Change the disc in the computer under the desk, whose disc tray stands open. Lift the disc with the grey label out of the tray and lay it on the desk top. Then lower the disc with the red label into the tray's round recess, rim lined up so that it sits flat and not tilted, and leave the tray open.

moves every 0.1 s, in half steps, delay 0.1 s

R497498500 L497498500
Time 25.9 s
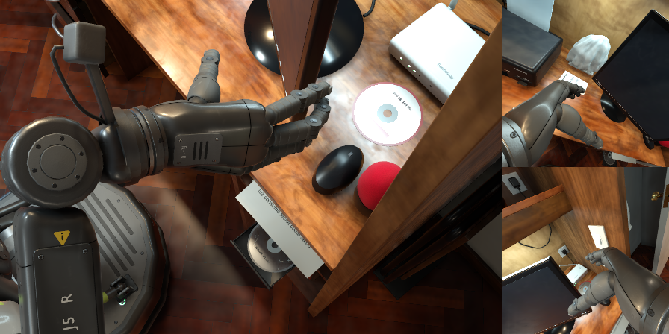C571 R499619317535552578592497461096t515488623i521606624m504606625r487607622l472604602e458626217 L432652415568553450458473413096t515512623i521394624m504394625r487393622l472396602e338675442

hold
Ri501500500r500489501l500498501
Ri502500500m501500500r500458494l502476507
Rm502500500r502436467l506446496
Rm502500500r503448447l507438468
Ri501500500r502475456l504461454
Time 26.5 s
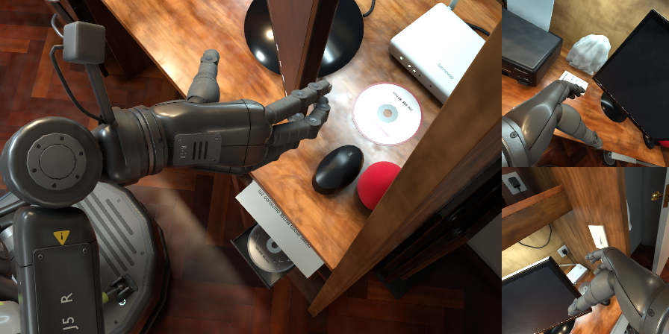C571 R499619317534552578592497461096t515488623i523605624m505606625r488564615l474578609e458626217 L432652415568553450458472413096t515512623i521394624m504394625r487393622l472396602e338675442

Rl502488462
hold
Rr500501495l501501494
R500500500r500500498l500500498 L500500500
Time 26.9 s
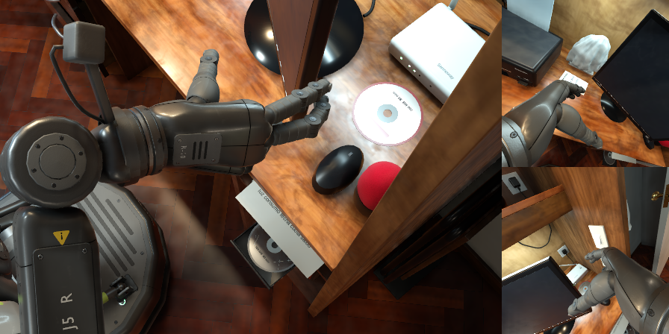C571 R499619317534552578592497461096t515488623i524605624m506606625r490539571l479539561e458626217 L432652415568553450458472413096t515512623i521394624m504394625r487393622l472396602e337675442

Rr500500498e500496497 Le493498495
Rr500500498e499490496 Le486492493
R497498500r500500498e496482493 L497498500e478486489
Rr500501499e496480493 L497504500e474486485
